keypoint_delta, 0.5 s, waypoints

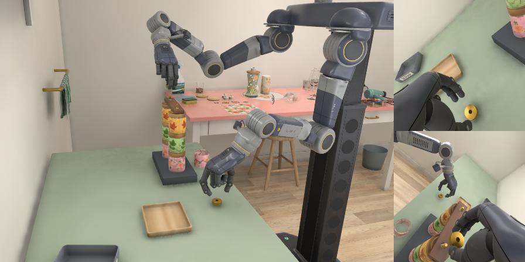R -89 233 1204, 0 100 0, 33 -1 -95, 22, tips 15 28 124, 24 64 126, 7 65 125, -10 42 56, -22 42 51. L 78 490 910, 0 100 0, 97 0 26, 41, tips 15 -19 124, 24 -75 125, 6 -75 125, -10 -41 66, -22 -39 60. Base. Camera 1344, 1 32 95, 100 -3 0

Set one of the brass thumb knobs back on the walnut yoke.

R501516505504499486495500513t501513497i499494498m500493498r500500500l501499501 L500500500504500501496500499t500500500m500500500r500500500l500500500 B500500500
